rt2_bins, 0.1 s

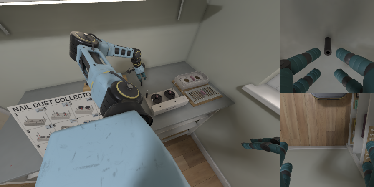R 411 -21 275, 0 0 -100, 0 100 0, 112, tips 19 -66 131, 19 66 131, -19 66 131, -19 -66 131. L 270 646 81, 24 1 -97, -5 100 0, 21, tips 18 20 131, 19 -18 130, -19 -18 131, -19 19 131. Base. Head 72 49. Camera 77 78 578, 20 63 -75, 95 -30 0

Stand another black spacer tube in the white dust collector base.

0 128 128 128 128 128 128 0 128 128 128 128 128 128 128 128 128 128 128 128 128 128 128 128 128 128 203 128 128 128 128 128 128 128 128 128 128 128 128 128 128 128 128 128
